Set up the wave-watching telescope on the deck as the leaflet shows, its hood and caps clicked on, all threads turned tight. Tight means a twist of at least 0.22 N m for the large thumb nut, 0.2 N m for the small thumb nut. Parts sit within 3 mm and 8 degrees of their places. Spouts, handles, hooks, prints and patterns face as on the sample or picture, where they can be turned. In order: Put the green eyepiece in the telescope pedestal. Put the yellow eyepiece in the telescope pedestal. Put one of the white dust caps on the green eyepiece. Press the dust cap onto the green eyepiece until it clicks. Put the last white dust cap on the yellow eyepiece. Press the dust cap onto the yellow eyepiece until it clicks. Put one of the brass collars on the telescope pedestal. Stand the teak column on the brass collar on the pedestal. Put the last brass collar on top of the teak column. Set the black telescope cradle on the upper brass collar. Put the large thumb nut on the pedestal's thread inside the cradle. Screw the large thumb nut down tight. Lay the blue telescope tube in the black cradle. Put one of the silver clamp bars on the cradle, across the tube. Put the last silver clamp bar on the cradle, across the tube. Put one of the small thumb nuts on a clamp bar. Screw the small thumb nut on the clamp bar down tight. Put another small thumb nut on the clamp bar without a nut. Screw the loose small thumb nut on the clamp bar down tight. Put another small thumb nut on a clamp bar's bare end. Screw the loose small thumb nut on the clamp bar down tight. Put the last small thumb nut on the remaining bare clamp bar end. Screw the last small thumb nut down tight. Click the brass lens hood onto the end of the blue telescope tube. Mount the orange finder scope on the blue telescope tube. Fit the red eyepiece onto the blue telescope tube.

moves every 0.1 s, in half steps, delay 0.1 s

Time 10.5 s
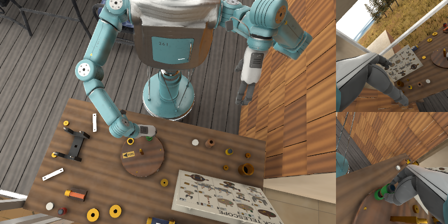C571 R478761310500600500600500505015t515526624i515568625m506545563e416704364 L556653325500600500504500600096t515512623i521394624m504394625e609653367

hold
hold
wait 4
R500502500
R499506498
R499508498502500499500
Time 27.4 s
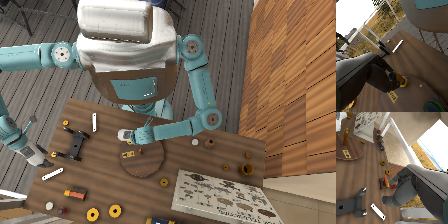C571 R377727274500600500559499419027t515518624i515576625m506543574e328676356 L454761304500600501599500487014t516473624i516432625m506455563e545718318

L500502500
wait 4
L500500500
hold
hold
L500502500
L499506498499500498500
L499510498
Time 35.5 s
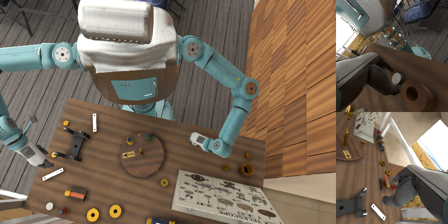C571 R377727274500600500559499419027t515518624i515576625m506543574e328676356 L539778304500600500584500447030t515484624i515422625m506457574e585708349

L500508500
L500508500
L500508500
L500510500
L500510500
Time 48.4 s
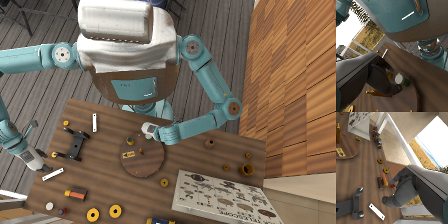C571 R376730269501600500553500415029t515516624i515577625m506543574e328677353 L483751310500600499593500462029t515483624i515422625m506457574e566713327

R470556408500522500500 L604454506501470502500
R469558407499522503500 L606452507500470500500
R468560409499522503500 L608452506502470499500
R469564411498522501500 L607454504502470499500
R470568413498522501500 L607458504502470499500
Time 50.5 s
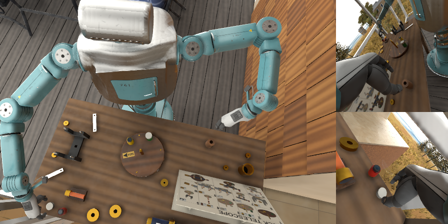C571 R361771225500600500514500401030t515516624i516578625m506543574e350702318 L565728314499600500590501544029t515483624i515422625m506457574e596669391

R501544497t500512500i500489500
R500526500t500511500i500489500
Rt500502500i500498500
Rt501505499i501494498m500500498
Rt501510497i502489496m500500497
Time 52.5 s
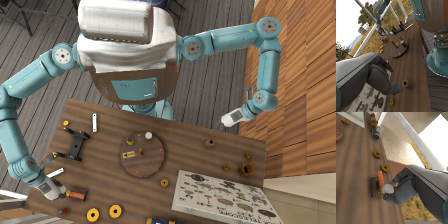C571 R386755246499600500559500419016t516525624i516569625m507544563e340695327 L564728314499600500590501543029t515483624i515422625m506457574e596669391

R585480572502460499500
R585484572501460497500
R584488570501460497500
R584490570500460500500
R587492571500462500500e513502481
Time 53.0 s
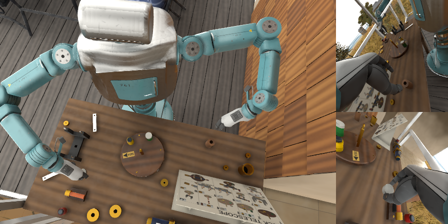C571 R407751264500600500583500444016t516525624i516569625m507544563e339694329 L565728314499600500590501543029t515483624i515422625m506457574e596669391

R587494571502462499500
R585498572502460499500
R585502572502460499500
R585504572500462500500
R585506572500462500500
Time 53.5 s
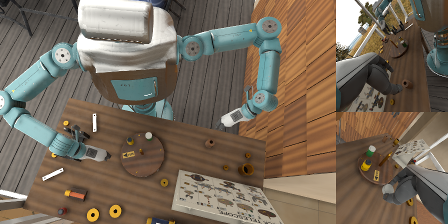C571 R429750283500600500597500476016t516525624i516569625m507544563e343697323 L564728314499600500590501543029t515483624i515422625m506457574e596669391

R584510570502460499500
R584516570501460497500
R576520562501462497500
R561524552500464500500
R540528535500472500500e539516476
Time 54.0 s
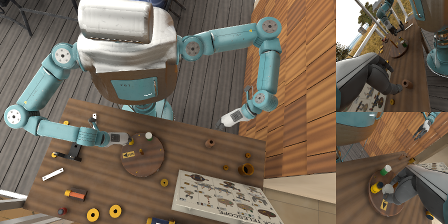C571 R448753299500600500600500508016t516525624i516569625m507544563e355705313 L565728314499600500590501543029t515483624i515422625m506457574e596669391

R521530517500484500500
R506524504
R500512500500498500500
hold
R500500500
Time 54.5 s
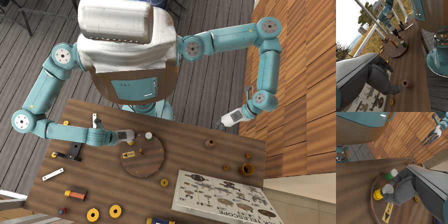C571 R454759303500600500598500522016t516525624i516569625m507544563e361708310 L564728314499600500590501543029t515483624i515422625m506457574e596669391

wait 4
R500502500
R498506501501500502500
R499510503
R501510502
R500510500
R500510500
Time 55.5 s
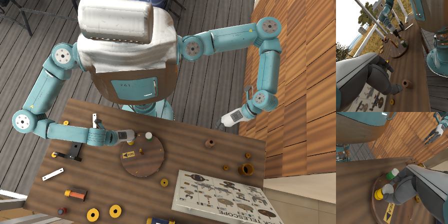C571 R454760304499600500598501522016t516525624i516569625m507544563e361709310 L565728314499600500590501543029t515483624i515422625m506457574e596669391

R500510500
R500510500
R500508500
hold
hold
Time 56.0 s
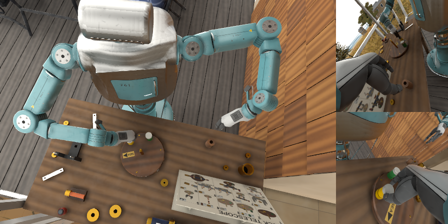C571 R454763304499600500598501522016t516525624i516568625m507544563e362710311 L565728314499600500590501543029t515483624i515422625m506457574e596669391

R500500500
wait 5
R500502500t500506499i500494499
Rt501500500i500499500
Rt500499500i500501500
Rt500498500i500502500
R500500500t500498500i500502500
R500496500t500497500i500503500
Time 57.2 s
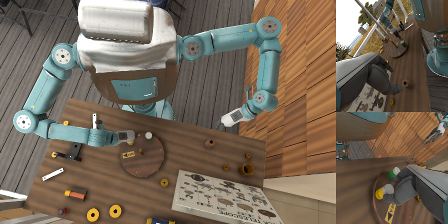C571 R454763304499600500598501522019t516524625i515570625m507544563e362710311 L565728314499600500590501543029t515483624i515422625m506457574e596669391

R500486500t500493500i500506500m500499504
R500478500m500499507
R500476500498500501500m500499507
R500478500t500505500i500497500m500500508
R500486500500500500500t500507500i500495500
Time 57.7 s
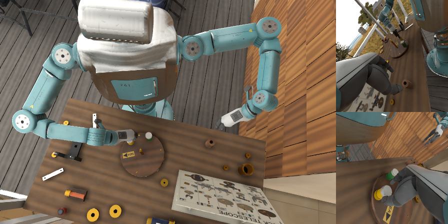C571 R454759304499600500598501522028t516517625i515577625m507543569e361708310 L565728314499600500590501543029t515483624i515422625m506457574e596669391

R500496500503500497500
R500502500t500505500i500495500
R498504501t500504500i500495500
R500504500t500504500i500495500
R500504500t499504500i499495500
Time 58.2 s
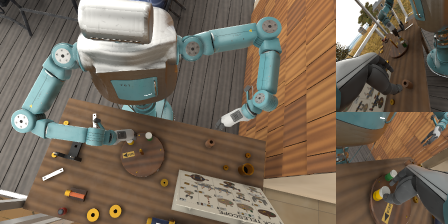C571 R454758304500600501598500522016t516525625i515570625m507543574e361708310 L564728314499600500590501543029t515483624i515422625m506457574e596669391

Rt499505500i500495500
R500504500t499505500i500495500
Rt500505500i501495500
Rt500505500i500495500
R500502500t500505500i500495500
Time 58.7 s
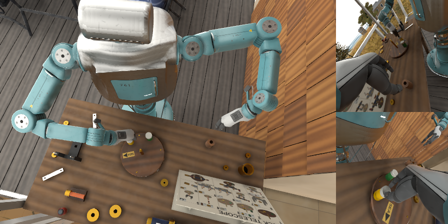C571 R454759304500600501598500522006t515532625i515562626m507543575e361708310 L565728314499600500590501543029t515483624i515422625m506457574e596669391

Rt500505500i500495500
Rt500505500i501494500
Rt500505500i501494500
Rt500505500i501494500
Rt500505499i501495499m500500499
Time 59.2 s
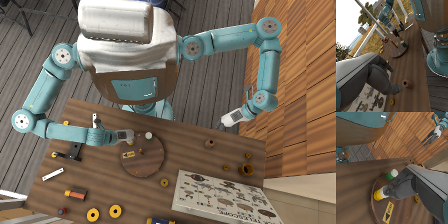C571 R454759304500600501598500522000t515539625i516555626m507543575e361708310 L565728314499600500590501543029t515483624i515422625m506457574e596669391

R500504500t501513495i502487495m500500497
R500508500t501515495i502486495
R500510500t500504499i500499500m500500497
R500512500t500502500i500502501m500500497
R500514500t500503499i500501500m499500500
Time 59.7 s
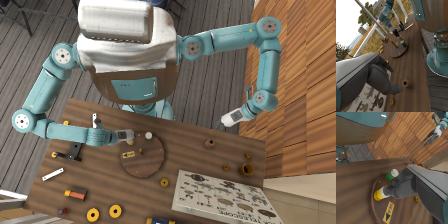C571 R454760304500600501598500522000t515540625i517550625m507543572e361709311 L564727314499600500590501543029t515483624i515422625m506457574e596669391

R500518500t501512496i502491497m500500501
R500520500t502519493i503484493m500500499
R498524501t501508497i501495498
R500528500t502519493i503485493
R500532500t503529487i505474487m500500497
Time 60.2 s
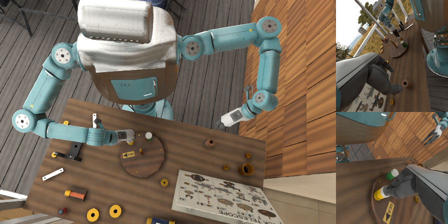C571 R454760304500600500598500522000t515540625i517550625m506543570e361709311 L564727314499600500590501543029t515483624i515422625m506457574e596669391

R501500497500500500500m500500497
R500500500i505475487m500500497
Rt504523491i504479490m500500497
Rt505521492i504480491m500501498
Rt505521491
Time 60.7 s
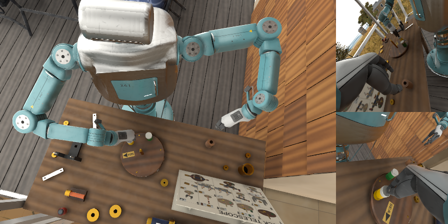C571 R454760304500600500598500522000t512543624i517550625m506543566e361709310 L565728314499600500590501543029t515483624i515422625m506457574e597669391

Rt504519492i503482492
Rt504517493i503483493
Rm500501499
Rt504519492i502481491m500500499
R500492500t503513495i501487494m500500501
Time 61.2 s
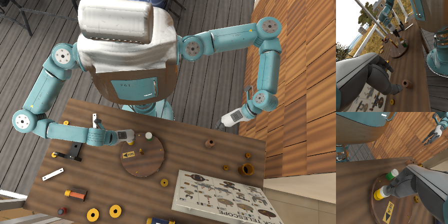C571 R454760304500600500598500522000t513543624i518551626m506545564e361709311 L565727314499600500590501543029t515483624i515422625m506457574e596669391

R500478500t503495500i499505500m500499505
R500468500t502478500i497522500m500498508
R498470501t502474500i499525500m500499508
R500480500t500479500
hold
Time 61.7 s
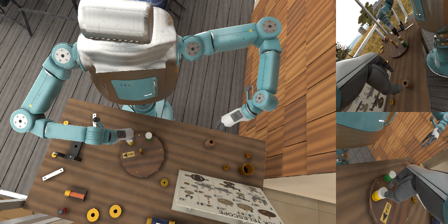C571 R454755304500600500598500522006t515532625i516562626m506543570e361707310 L565728314499600500590501543029t515483624i515422625m506457574e596669391

Rm500501501
hold
Rm500500501
R500500500502502499500t500498500i499503500
R499500494504510500500t500492500i499508500
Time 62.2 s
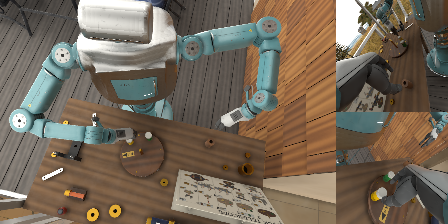C571 R454754304500600500598500522029t515516624i516577625m506544574e361706310 L565728314499600500590501543029t515483624i515422625m506457574e596669391

R497502484507520501500t500489500i499511500
R495502469509530500500i500509500
R493502455510536502500
R490502443512536501500
R489504437511536500500
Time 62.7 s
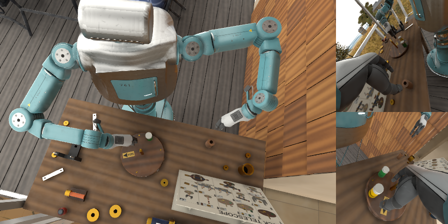C571 R453754297500600508600500499046t515505624i515589625m506543574e360707310 L564728314499600500590501543029t515483624i515422625m506457574e596669391

R488504433510538498500
R487504431510538498500
R487502431512536497500
R488502433511536495500
R488504433509536496500e503496497
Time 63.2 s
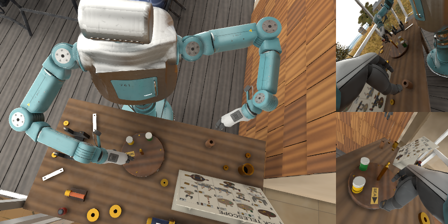C571 R450754280506598517594500467046t515505624i515589625m506543574e360707311 L565728314499600500590501543029t515483624i515422625m506457574e596669391

R486506434509536496500e506494493
R488504433509536496500
R488504433510538493500
R488504433507538492500
R486506434507536492500
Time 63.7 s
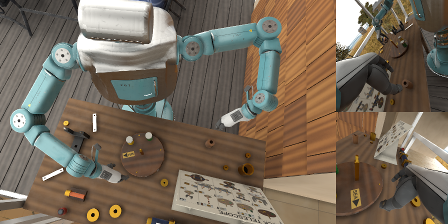C571 R447756263518596523578500438046t515505624i515589625m506543574e361706309 L565728314499600500590501543029t515483624i515422625m506457574e596669391

R486506434507536492500
R486508434507538492500
R487510436505538491500
R487510436505536491500
R485512437505536491500
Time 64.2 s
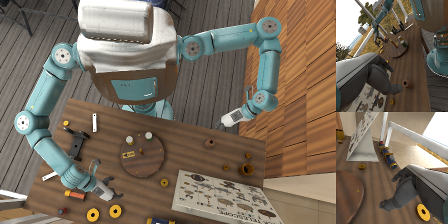C571 R444757246532592521554500416046t515505624i515589625m506543574e364708308 L565728314499600500590501543029t515483624i515422625m506457574e596669391

R487514436504538489500
R487518438504538489500
R486520440502536490500
R487524442502536490500
R489528446501536488500
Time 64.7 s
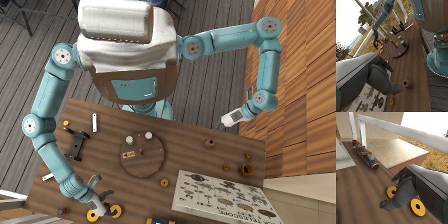C571 R441761231544589513527501404046t515505624i515589625m506543574e370711306 L565728314499600500590501543029t515483624i515422625m506457574e596669391

R489532457500536489500e521514497
R493532470500534489500
R497528484499524494500
R499524492498514496500
R499514498
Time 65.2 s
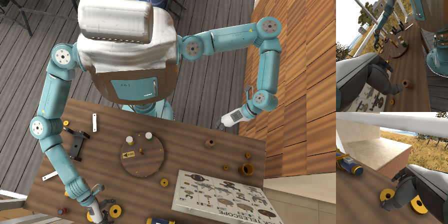C571 R440769220554584499498501400046t515505624i515589625m506543574e375715306 L565728314499600500590501543029t515483624i515422625m506457574e596669391

R500504500500502500500
hold
hold
hold
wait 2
R500522500
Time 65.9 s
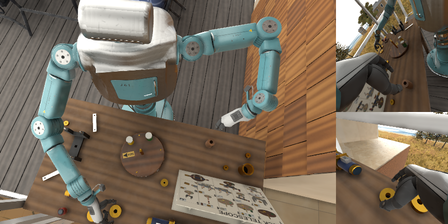C571 R440770220555584498496500400046t515505624i515589625m506543574e376716306 L565728314499600500590501543029t515483624i515422625m506457574e596669391

R500542500t500503500i500498500
R501550502t500509500i500492500
R500542500t500512500i500488500
R502526499t500511500i500488500
R500512500t500501500i500498500
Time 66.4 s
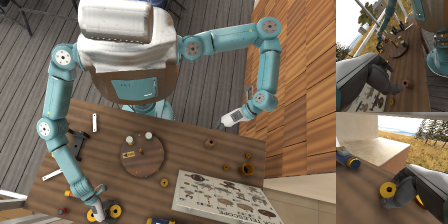C571 R440779220555584498496500400034t515513624i515581626m506543574e380719307 L565728314499600500590501543029t515483624i515422625m506457574e596669391

R500504500t501507499i501493499m500500498
Rt502515498i502486498m500500497
Rt501518497i502482497m500500497
Rt501521497i502480497m500500497
Ri501480497m500500497
R500490500m500500497
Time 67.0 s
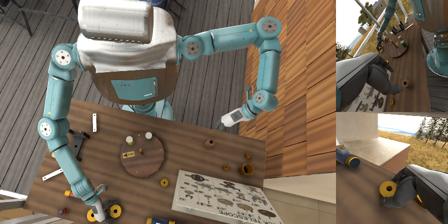C571 R440780220555584498496500400032t516515624i516579625m506543572e381720307 L565728314499600500590501543029t515483624i515422625m506457574e596669391

R500470500m500500497
R503452507499496498500
R510450522497490499500m500500497
R520450544500484500500e459482507
R529444564500480500500m500500497e452480511
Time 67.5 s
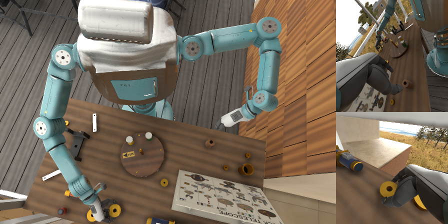C571 R441773222555584499499500400031t515515624i514579625m506544567e376718307 L564728314499600500590501543029t515483624i515422625m506457574e596669391

R534438577500478500500
R538440584500478500500
R539440586500478500500m500501499
R539440588502478499500
R539442588502478499500
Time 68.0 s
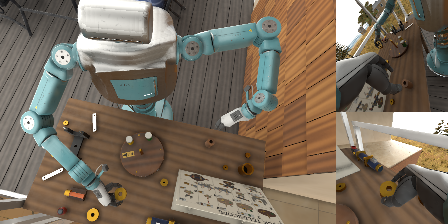C571 R449758242553584509517500401032t515515624i514579625m506544564e365714311 L565728314499600500590501543029t515483624i515422625m506457574e596669391

R541444587502478499500
R541446587500478500500e487484499
R540448589500478500500e490484498
R541452591502478499500e496488495
R541456591502478499500e502492495
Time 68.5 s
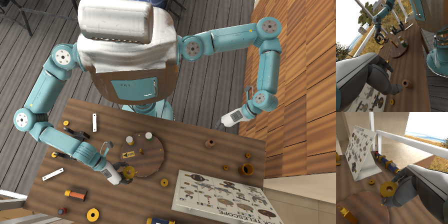C571 R459745265551584519535500406032t515515624i514579625m506545563e361711312 L565728314499600500590501543029t515483624i515422625m506457574e596669391

R542468589500478500500e507498492
R540486583500478500500
R529504564502480499500
R516520535
R505522511502494499500
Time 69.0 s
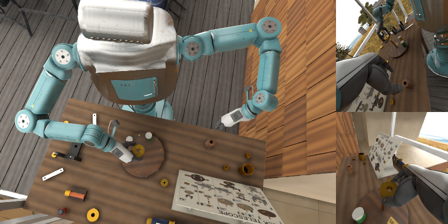C571 R469739286546584528552500415032t515515624i514579625m506545563e363711311 L565728314499600500590501543029t515483624i515422625m506457574e596669391

hold
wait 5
R500500500
hold
hold
hold
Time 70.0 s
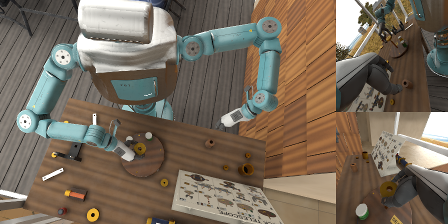C571 R469742288546584530554500416032t515515624i514579625m506545563e363712311 L565728314499600500590501543029t515483624i515422625m506457574e596669391

R500500500
R500504500499500498500
R500508500
R500510500
R500510500t500520496i503479496m500501499
R500510500
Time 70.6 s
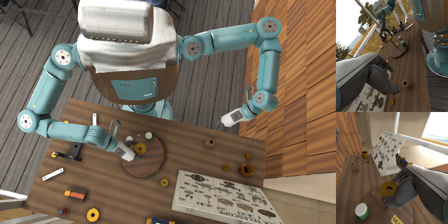C571 R469744288546583530554500416032t515515624i514579625m506545563e363713312 L564728314499600500590501543029t515483624i515422625m506457574e596669391

R500510500
R500510500
R500510500
R500508500t503521496i502480496
R500508500
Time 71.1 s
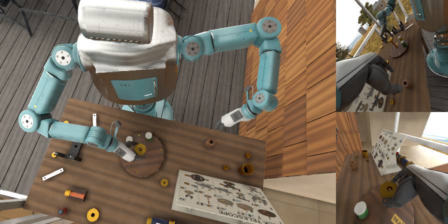C571 R469747288546583530554500416032t513515624i516579625m506546562e363715313 L565728314499600500590501543029t515483624i515422625m506457574e596669391

R500510500
R500510500
R500510500
R498510501
R498510501
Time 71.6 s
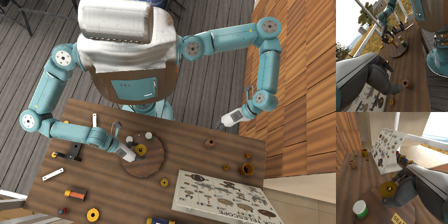C571 R469750288546583530554500416032t514515624i516579625m506546562e363716314 L565728314499600500590501543029t515483624i515422625m506457574e596669391

R500506500
Rt503521496
hold
hold
R500518500
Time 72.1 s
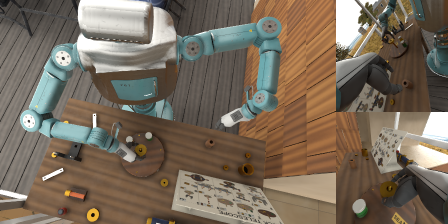C571 R469751288546583530554500416032t514515624i516579625m506546562e363717314 L565728314499600500590501543029t515483624i515422625m506457574e596669391

R500538500
R498550501
R500552500
R500556500t503521496i501480496
R500554500e506516508
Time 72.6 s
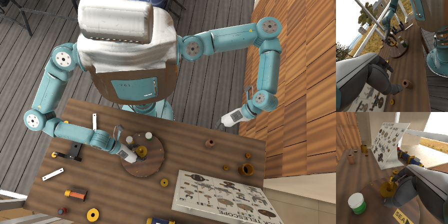C571 R469762288546583530554500416032t514515624i516579625m506546562e364720317 L564728314499600500590501543029t515483624i515422625m506457574e596669391

R500550500e506512508
R500544500e506512508 L500500500
R500534500e505512506
R500520500e503508503
R499508498
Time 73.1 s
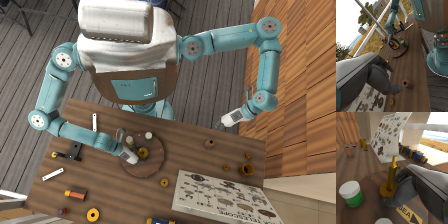C571 R470774288547583530554500416032t515515624i514579625m506546562e366724319 L565728314499600500590501543029t515483624i515422625m506457574e597669391

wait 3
R500502500t501516498i502485498
Rt500505500i500495500
Rt500499500i500501500
Rt500499500i500501500
R501500502t500499500i500502500
R500498500t500498500i500502500
R500496500t500494500i500505500m500499502
